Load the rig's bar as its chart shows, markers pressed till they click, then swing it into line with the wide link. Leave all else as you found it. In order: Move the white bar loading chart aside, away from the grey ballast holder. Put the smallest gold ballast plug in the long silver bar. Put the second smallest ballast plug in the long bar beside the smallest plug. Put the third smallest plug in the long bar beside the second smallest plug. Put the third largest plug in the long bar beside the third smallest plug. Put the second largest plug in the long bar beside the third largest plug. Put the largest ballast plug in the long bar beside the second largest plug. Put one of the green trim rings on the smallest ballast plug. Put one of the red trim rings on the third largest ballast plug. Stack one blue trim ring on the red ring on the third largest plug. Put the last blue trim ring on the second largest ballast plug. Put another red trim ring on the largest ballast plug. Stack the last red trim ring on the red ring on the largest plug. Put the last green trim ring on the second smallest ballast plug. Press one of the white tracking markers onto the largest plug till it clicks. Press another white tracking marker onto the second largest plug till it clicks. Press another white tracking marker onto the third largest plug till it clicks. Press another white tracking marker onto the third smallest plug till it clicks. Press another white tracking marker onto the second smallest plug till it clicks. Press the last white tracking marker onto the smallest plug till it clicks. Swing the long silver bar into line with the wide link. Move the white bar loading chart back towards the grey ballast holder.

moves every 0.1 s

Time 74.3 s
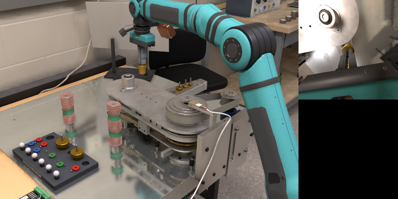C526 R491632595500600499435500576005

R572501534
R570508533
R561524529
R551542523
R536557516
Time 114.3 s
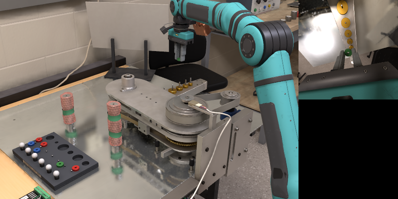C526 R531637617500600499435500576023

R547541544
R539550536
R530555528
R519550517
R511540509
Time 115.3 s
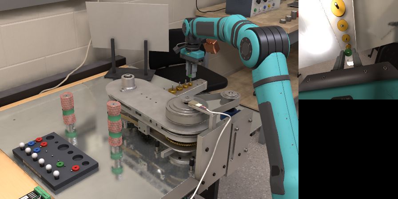C526 R544662630500600500435500576023

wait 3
R501500499
R500501499
R500503500
R501505500
R501506500
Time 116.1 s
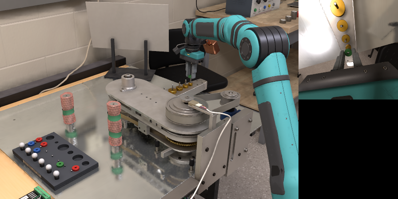C526 R544662630500600500435500576023

R501506499
R501505499
R501505499
R501506499
R501506499
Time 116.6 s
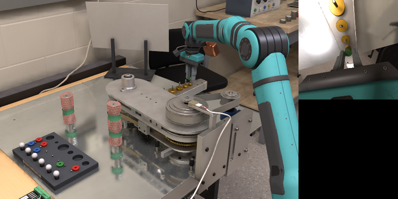C526 R544665630500600500435500576023

R501506499
R501505500
R501505500
R501505500
R501506499
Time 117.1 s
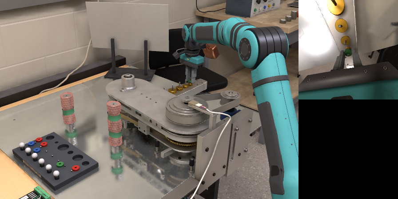C526 R544668630500600500435500576023

R501504499
hold
hold
hold
R501499499500500500510
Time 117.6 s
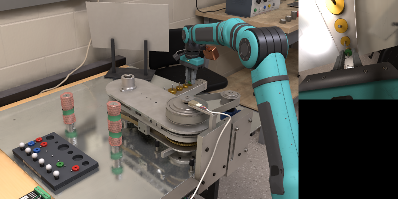C526 R544670630500600500435500576023

R501499499500500500508
hold
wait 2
R501496500
R501491500
R501477499
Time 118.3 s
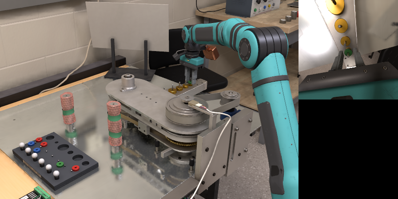C526 R544669630500600500435500576031

R499463497
R492450487
R483445475
R473449462
R466456452
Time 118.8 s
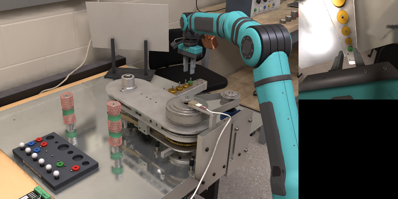C526 R540653624500600500435500576031

R461467446
R459474442
R458480440
R457485439
R456488438
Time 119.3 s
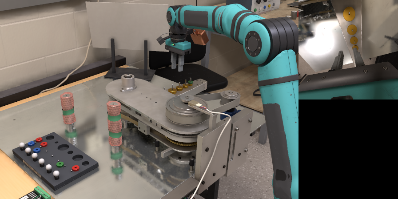C526 R524643602500600500435500576031

R456490438
R456492437
R456494437
R456496437
R456497438
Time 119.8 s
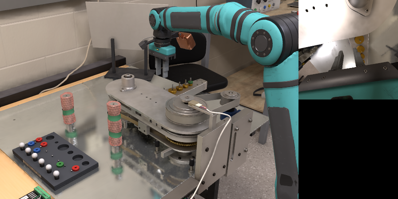C526 R507640578500600500435500576031

R456498438
R455498437
R455498437
R455499437
R456498438
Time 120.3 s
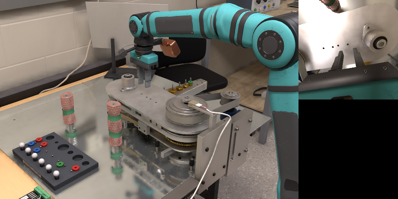C526 R491640556501600500435500576031

R456499438
R456499438
R456500437
R455502437
R455503437
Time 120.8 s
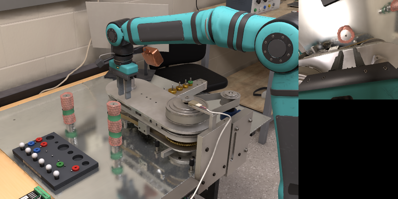C526 R474640532501600500435500576031

R455505438
R456508438
R456511438
R456515439
R457520440
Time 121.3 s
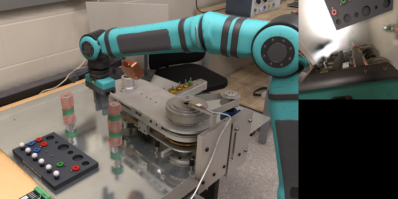C526 R455644506501600500435500576031

R458525442
R461533445
R464540450
R471549458
R477554468
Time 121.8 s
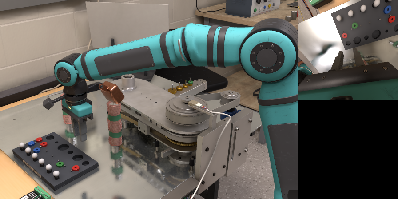C526 R440657485501600500435500576031

R486549479
R493540488
R497526494
R500514497
hold
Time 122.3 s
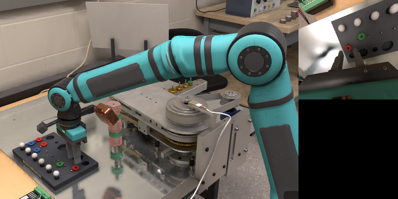C526 R437672480500600500435500576031

hold
hold
R501499500
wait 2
R501501500
R501505500
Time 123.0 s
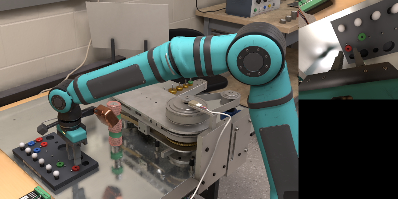C526 R437674480500600500435500576031

R501512500
R501518499
R501519499
R501515499
R501509499
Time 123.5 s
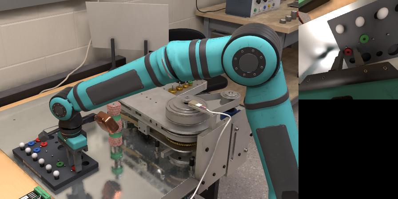C526 R437680480500600500435500576031

R501504500
hold
hold
R501499499500500500469
hold
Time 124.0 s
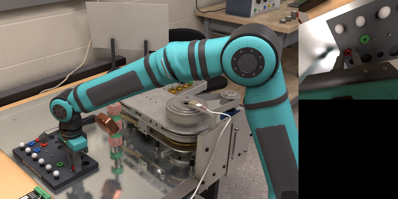C526 R437681480500600500435500576023

hold
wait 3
R501496500
R501491500
R501477501
R503462503
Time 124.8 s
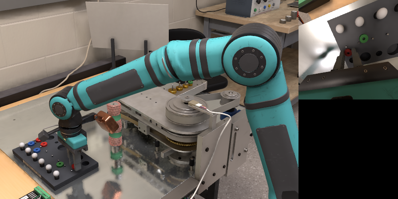C526 R437678480500600500435500576022

R507447508
R512438515
R518436525
R524439533
R529447542
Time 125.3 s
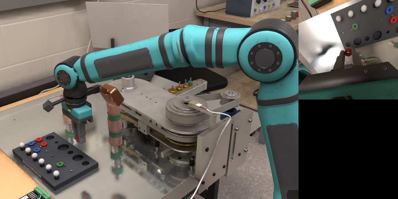C526 R441658487500600500435500576022

R533454548
R537462552
R539468555
R541474558
R542479559
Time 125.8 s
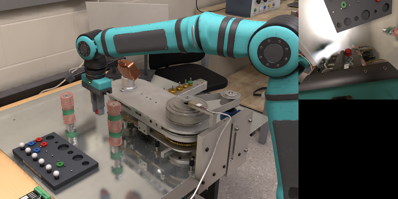C526 R454643507500600499435501576022

R543483561
R543487561
R543490561501500500500
R543493562
R543495562
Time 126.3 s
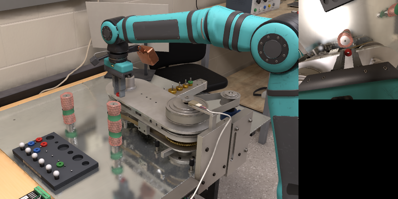C526 R471638533500600499435500576022

R543496562
R544498562
R544499562
R544500562
R543501562
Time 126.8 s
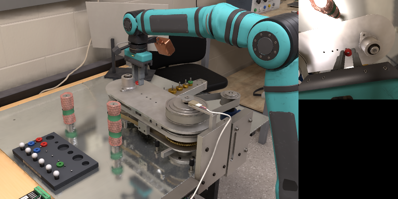C526 R487638558500600499435500576022

R543503562
R543504562
R543506562
R543508562
R543511561
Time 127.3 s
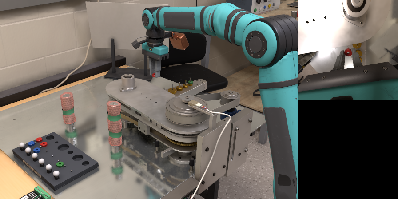C526 R503640582500600499435500576022

R543514560
R542519559
R540525557
R535534551
R530541542
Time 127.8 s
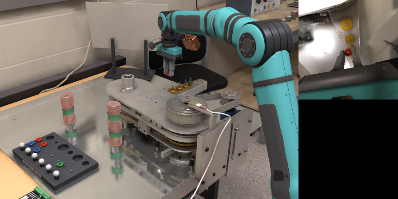C526 R518650605500600499435500576022

R521540529
R513534517
R506523507
R503513502
hold
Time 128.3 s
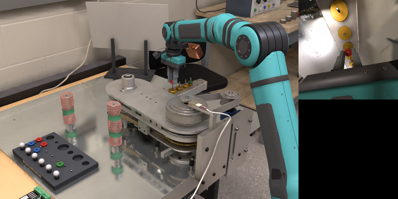C526 R522661611500600500435500576022

hold
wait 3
R501499500
R501500500
R501502500
R501503500
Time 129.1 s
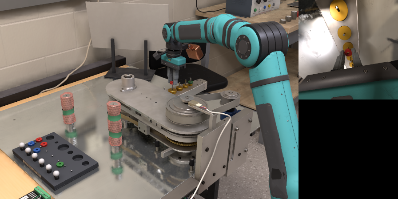C526 R522662611500600500435500576022

R501504499
R501505499
R501505499
R501506499
R501506500
